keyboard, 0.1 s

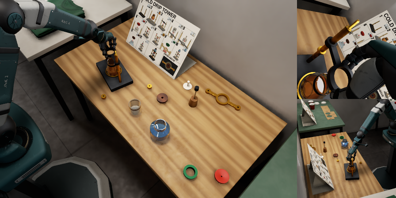R -196 787 834, 9 100 -5, 36 2 93, 55, tips 15 12 124, 24 81 126, 7 82 125. Base. Camera 966, 0 82 57, 100 0 0

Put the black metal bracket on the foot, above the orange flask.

> f9 x14
